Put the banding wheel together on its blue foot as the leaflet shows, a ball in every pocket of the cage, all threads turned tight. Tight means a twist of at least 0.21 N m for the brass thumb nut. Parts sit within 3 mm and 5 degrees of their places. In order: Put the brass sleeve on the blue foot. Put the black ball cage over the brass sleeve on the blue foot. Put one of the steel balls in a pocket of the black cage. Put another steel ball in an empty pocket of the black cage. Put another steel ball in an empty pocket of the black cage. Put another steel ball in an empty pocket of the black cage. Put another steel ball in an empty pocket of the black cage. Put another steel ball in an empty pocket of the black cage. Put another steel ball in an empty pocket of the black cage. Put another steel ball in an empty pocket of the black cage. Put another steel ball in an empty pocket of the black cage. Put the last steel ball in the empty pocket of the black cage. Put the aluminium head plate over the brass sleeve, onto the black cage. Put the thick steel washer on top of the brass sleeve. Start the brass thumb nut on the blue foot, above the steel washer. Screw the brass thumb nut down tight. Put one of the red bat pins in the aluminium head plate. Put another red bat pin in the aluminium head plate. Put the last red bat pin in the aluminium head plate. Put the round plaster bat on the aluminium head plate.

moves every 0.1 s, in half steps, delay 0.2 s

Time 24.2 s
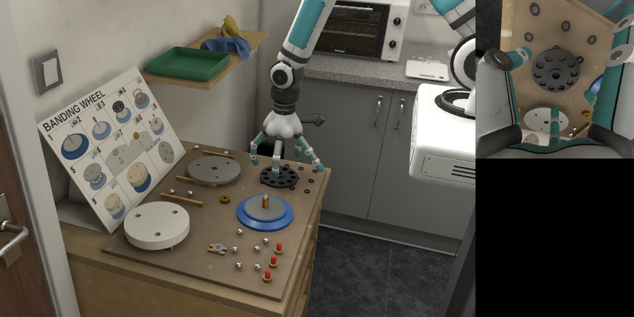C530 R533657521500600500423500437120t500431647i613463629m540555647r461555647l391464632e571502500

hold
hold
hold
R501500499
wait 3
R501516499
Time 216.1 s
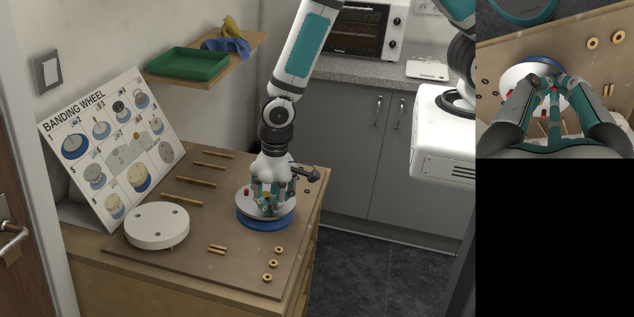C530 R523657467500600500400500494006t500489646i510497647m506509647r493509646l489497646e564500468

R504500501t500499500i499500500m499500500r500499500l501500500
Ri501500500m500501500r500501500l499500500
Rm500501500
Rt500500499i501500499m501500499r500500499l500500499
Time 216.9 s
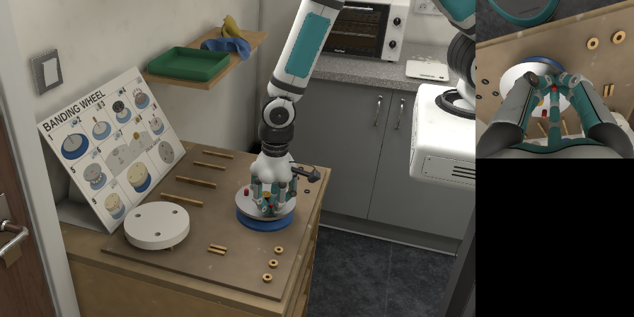C530 R524657468500600500400500494013t500485646i513496646m508511646r491512646l486496646e564501468

Rt500498501i504499501m502503501r499502501l497499501
R503496500
R503484500
R499470501i499500500l501500500
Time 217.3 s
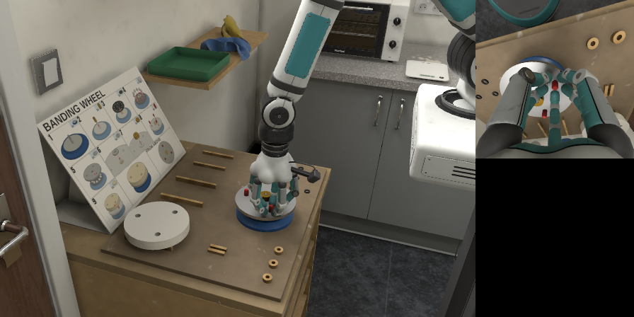C530 R524657468500600500400500494024t500480646i519494647m512516647r489516646l481494646e564501468

R477460500
R452458495500502500500t500498500i501500500m501501500r499501500l499499500
R424472493500504500500t500495500i505499500m503504500r497504500l495498500
R404490490500504500500t500492500i508497500m505506500r495507500l492497500
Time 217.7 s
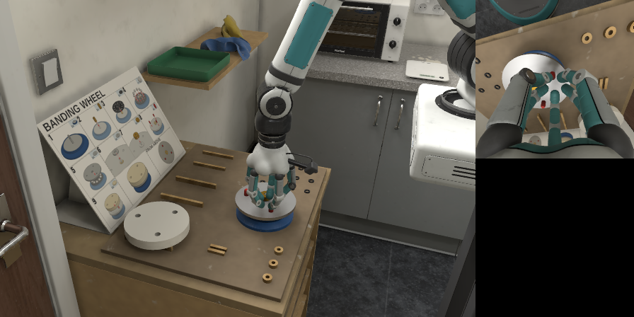C530 R520650467500600500400500495024t500480647i519494647m512516647r489516647l481494647e567498468

R397498489500504500500t500490500i510497500m506508500r493509500l490497500
R397498489500504500500t500489500i511496500m506509500r493509500l489497500
R398498490500504500500t500489500i511496500m507510500r493510500l489497500
R398498490499504501500t500489500i511496500m507510500r493510500l489496500
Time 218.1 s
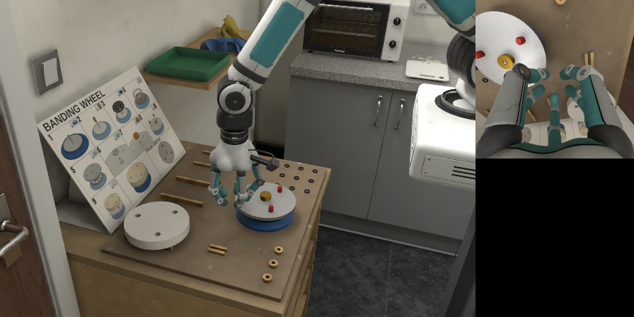C530 R499648465501600500400501498042t500470647i527491647m517523647r483523647l473491647e562503467

R397498489500506503500t500489500i511496500m507510500r493510500l489496500
R397500489500506503500t500489500i511497500m507509500r493509500l489496500
R401502490t500489500i511497500m507509500r493509500l489496500
R409508493500504503500t500489500i511497500m507509500r493509500l489496500
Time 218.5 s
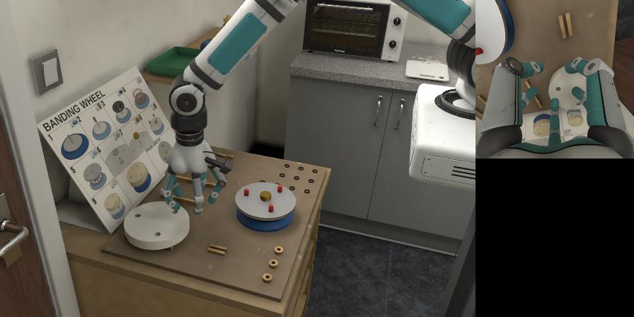C530 R475648462501600500400501502071t500456647i541487647m525535647r475535647l460487647e552515466

R438518495t500489500i511496500m507510500r493510500l489497500
R467524496499502501500t500489500i511496500m507510500r493510500l488497500
R487514499t500490500i511496500m507509500r493509500l488497500
Rt500490500i511496500m506509500r493509500l489496500
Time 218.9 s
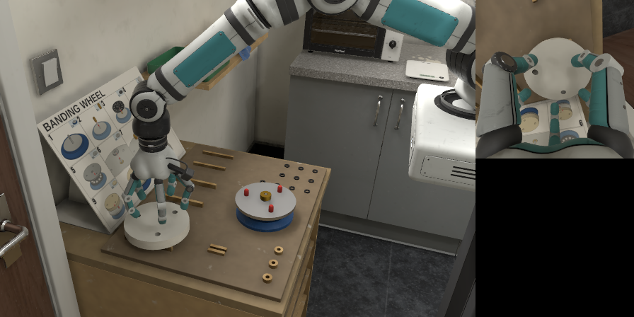C530 R458652461501600500400501504099t500442647i554483647m534546647r466546647l446482647e544530465

Rt500489500i511496500m506509500r493509500l489496500
Rt500489500i511497500m507509500r493509500l489496500
Rt500489500i511497500m507509500r494509500l489497500
Rt500492500i511497500m507509500r494509500l489497500
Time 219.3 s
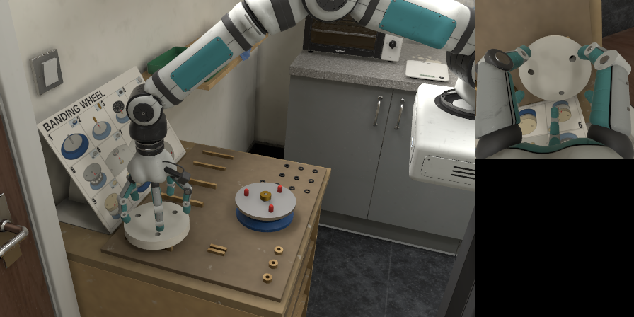C530 R457653460500600500400500504126t500428647i567478647m542557647r458557647l432478647e542534465

Rt500490499i511496499m506509499r494509499l490497499
Rt500493500i509497499m505508499r495508499l492497499
hold
Rt500496500r498502500
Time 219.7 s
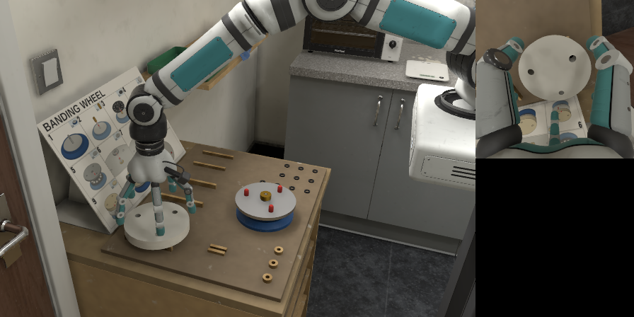C530 R457653460500600500400500504157t500414647i583473647m551570647r449570646l418473647e542534465

hold
hold
hold
hold
hold
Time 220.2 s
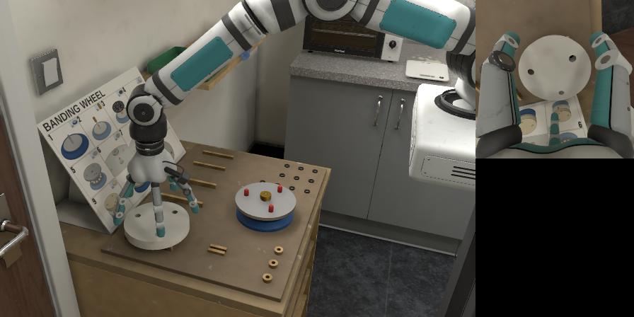C530 R457653460500600500400500504158t500410647i585472646m553573646r447572646l415472646e542534465

R503516500
R503536500
R503542500
R503538503t500502500i497501500m499498500r502498500l503501500
R503528503501500501500t500506500i494502500m497495500r503496500l506502500
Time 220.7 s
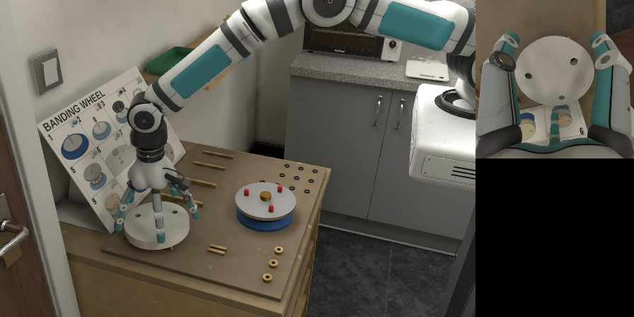C530 R457659460500600500400500504158t500410647i585472646m553573646r447572646l415472646e541538465

R503516500r503496500
R503508500t500504500i495502500m497496500r503496500l505502500
R504502501t500503500i495502500m497496500r503496500l505502500
Rt500503500i495502500m497496500r503496500l506502500
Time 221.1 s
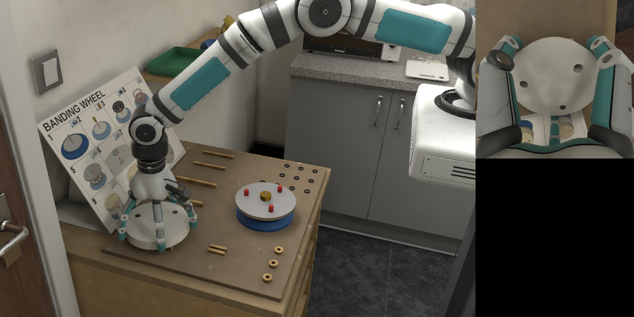C530 R457664460500600500400500504151t500416647i579474646m549567647r451567647l422475646e540541464

Rt500503500i500500501m500499500r501500500l500500501
Rt500499500i496501501m498498501r501498501l504501501
Rt500510502i480506503m489485503r511485503l520506503
Rt500522503i464511502m479471502r521471502l536511501
Rt500531502i454515499m472462499r528462499l546515498
hold
Rt500529502i455515498
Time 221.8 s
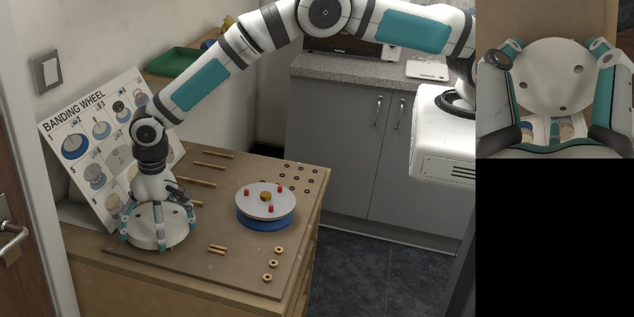C530 R457664460500600500400500504143t500420647i576475647m547564647r454564647l424475646e540541464

R501494501r527463498
R501484501
R504468501
R513448504
R526434508
R545440513
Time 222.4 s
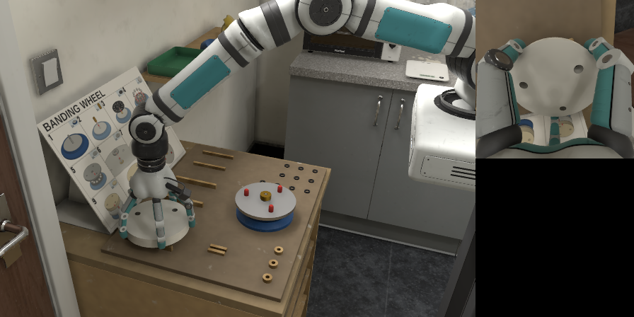C530 R457662460500600500400500504143t500420647i576475647m546564647r454564647l425475646e540539464

R564454520
R574470524
R578480526
R580488524
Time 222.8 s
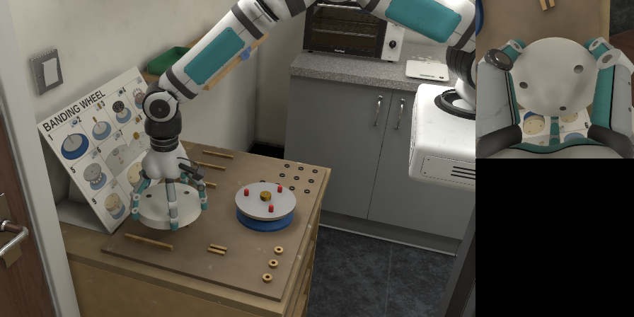C530 R466651463500600500400500504143t500420647i576475647m546564647r454564647l425475646e547524466

R580492524
R580494524
R581496526500498500500
R581496526
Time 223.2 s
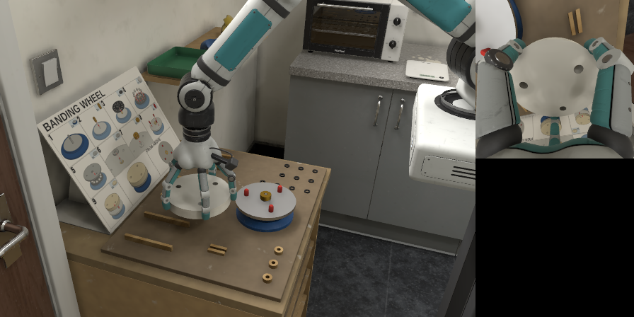C530 R485648469499600500400499504143t500420647i576475647m546564647r454564647l425475646e556509469

R581496526i455516498m474462498l545516497
R580494524
R580496524
R580496524
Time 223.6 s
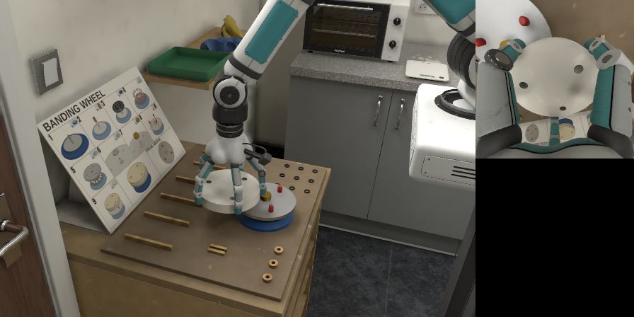C530 R500648474499600500400499503143t500420647i576475647m546564647r454564647l425475646e562503471

R575498523
R555506517
R531514511
R514510505
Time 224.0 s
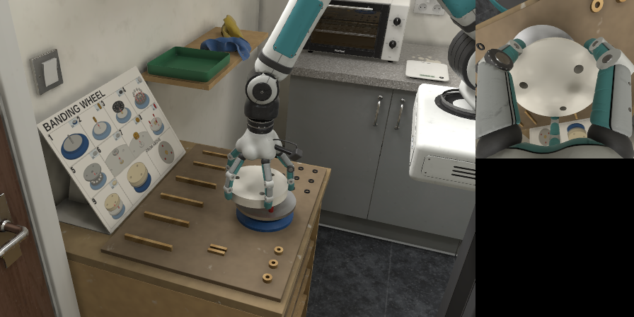C530 R517648479499600500400499503143t500420647i576475647m547564647r454564647l425476646e568497474

hold
hold
hold
hold
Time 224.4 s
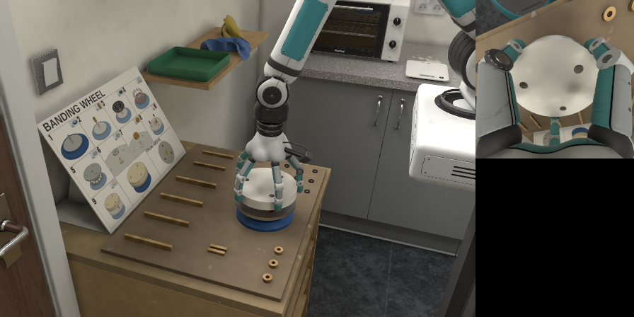C530 R521651480499600500400499503143t500420647i576475647m547564647r454564647l425476646e568497475

R501496501500498500500
hold
hold
R503496500500502500500
R503498500
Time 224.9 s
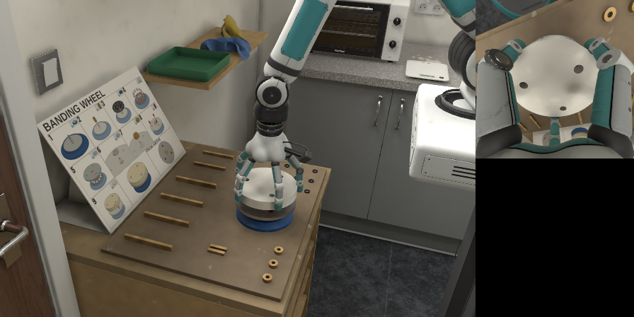C530 R521651480500600500400499502143t500420647i576475647m547564647r454564647l425476646e568497475

R503500500
R503502500
R504504501i455517498r526462499l545516498
R503504503
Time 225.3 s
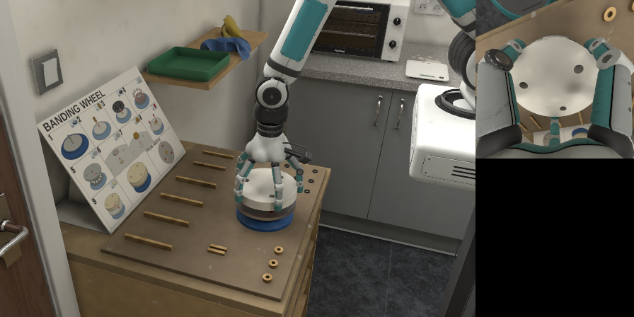C530 R521651480500600500400500503143t500420647i576475647m547564647r454564647l425476646e568498475

R501502501
R501502501
R503504500
R503504500
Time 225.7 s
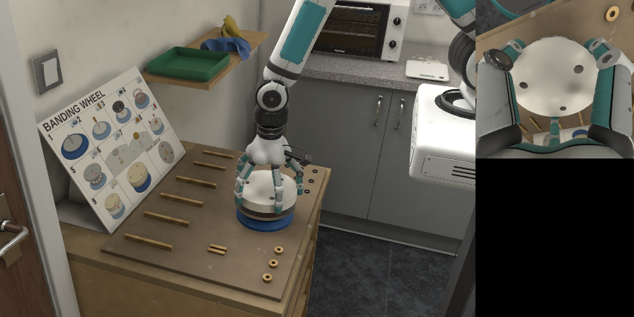C530 R521653480500600500400500503143t500420647i576475647m547564647r454564647l425476646e566499475

hold
hold
hold
R503506503t500514502i477509502m486481502r513481502l523508502
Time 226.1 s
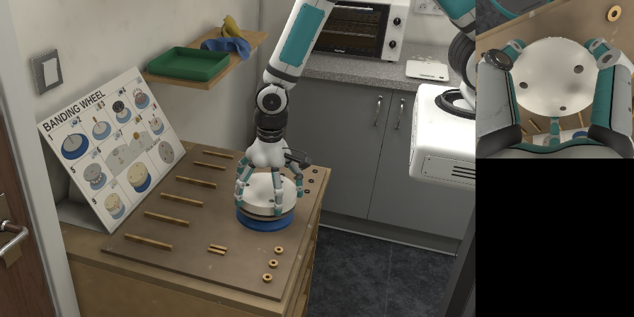C530 R521654480500600500400500503143t500420647i576475647m547564647r454564647l425476646e565500475

R503512503t500501500i500500501m500500501r500500501l500500501
R501508501t500499500i501500500m501500500r500501500l499500500
Rm501500500
Rt500500501r500499500
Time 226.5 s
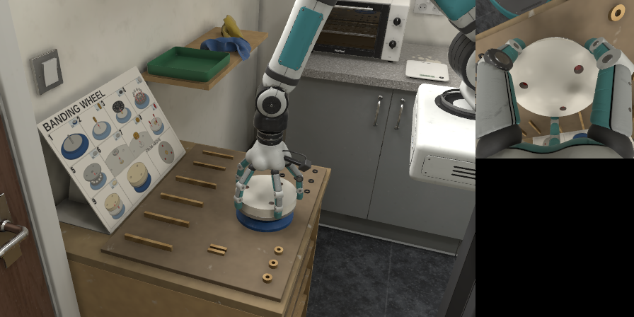C530 R521656480500600500400500503147t500419647i578475647m548566647r452566647l423475646e564501475

Rt500500501i500500501m500500501r500500501l500500501
Rt500496500i504498500m502503500r497503500l496498500
Rt500494499i506498500m503505500r496505500l493498500
Ri504499500m502503500l495498500
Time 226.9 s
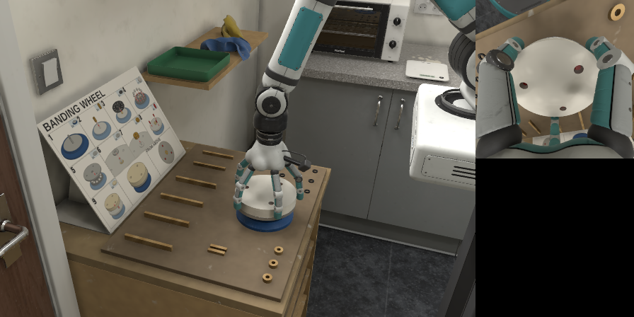C530 R521656480500600500400500503149t500417648i579475647m549567647r452567647l422475646e564501475

Rt500498500i501500500r499501500l499500500
R504496501
R504484501t500501500
R501470501
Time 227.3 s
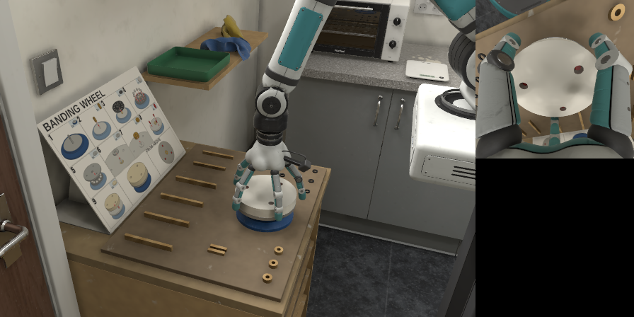C530 R521656480500600500400500503158t500412647i583473647m551571647r449571647l417473646e564501475

R501456501
R503446500
R503440500
R501440501
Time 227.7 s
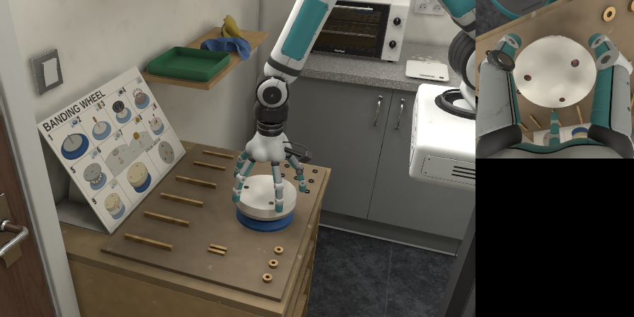C530 R521649480499600500400499503158t500413647i583473646m551571647r449570647l417473646e568497475

R501440501
R501440501
R503440500
R504444501
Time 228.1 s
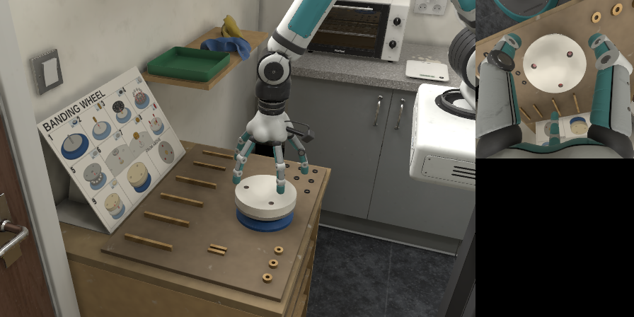C530 R521636480499600500400499503158t500413647i583473646m551571647r449570647l417473646e578490474

R503454503
R501466501
R501480501
hold
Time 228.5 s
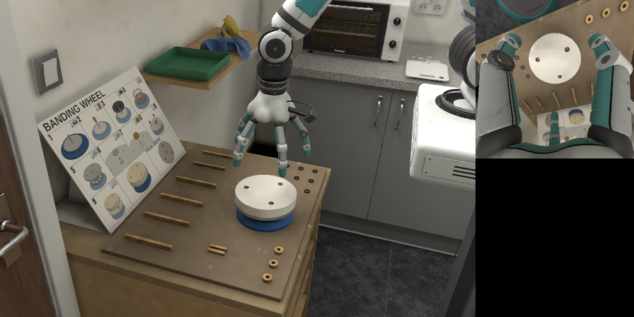C530 R521625480499600500400499503158t500413647i583473646m551571647r449570647l417473646e587485473

hold
hold
hold
hold
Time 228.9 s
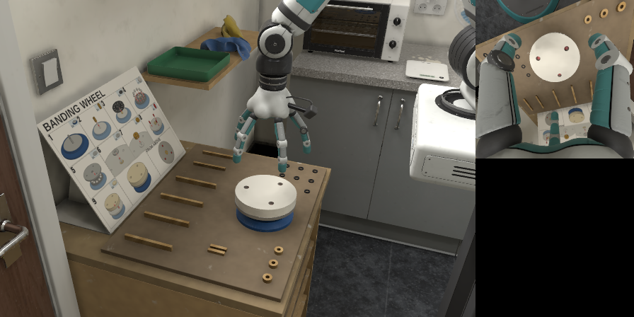C530 R521624480500600500400500503158t500413647i583473646m551571647r449570647l417473646e588484473

hold
hold
hold
hold
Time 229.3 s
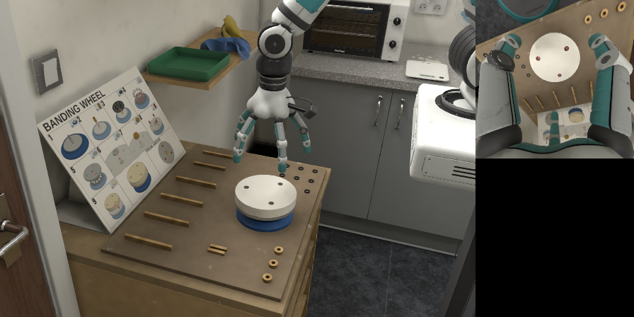C530 R521624480500600500400500503158t500413647i583473646m551571647r449570647l417473646e588484473

hold
hold
hold
hold
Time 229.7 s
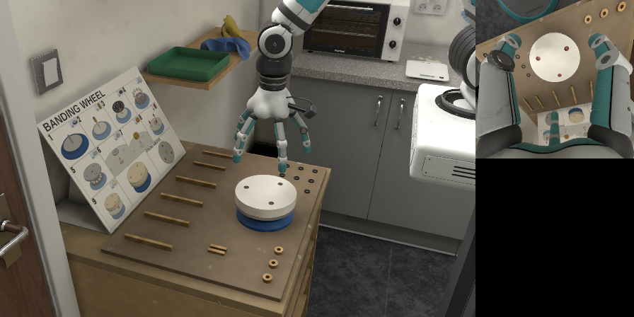C530 R521624480500600500400500503158t500413647i583473646m551571647r449570647l417473646e588484473

done
